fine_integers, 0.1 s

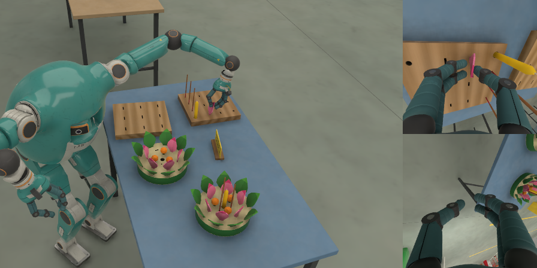R 462 -402 1011, 27 30 -91, 22 90 37, 17, tips 0 -18 146, 12 16 146, -12 17 146. L 414 563 844, -16 -24 -96, -57 -77 29, 10, tips 0 14 145, 12 -13 146, -12 -13 146. Base. Camera 1225 -843 2024, -40 65 -65, 81 58 8
46242,-40242,101123,3984,28373,5060,1726,0,-1780,14591,1152,1635,14641,-1151,1677,14625,41421,56311,84390,27157,-8912,-1208,953,0,1388,14498,1151,-1293,14623,-1152,-1259,14640,0,0,0

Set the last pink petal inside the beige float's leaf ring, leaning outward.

46239,-40245,101120,3985,28375,5060,1737,0,-1705,14587,1151,1626,14637,-1152,1688,14621,41392,56264,84229,27162,-8915,-1194,221,0,1081,14499,1151,-889,14625,-1152,-802,14643,2,18,-5
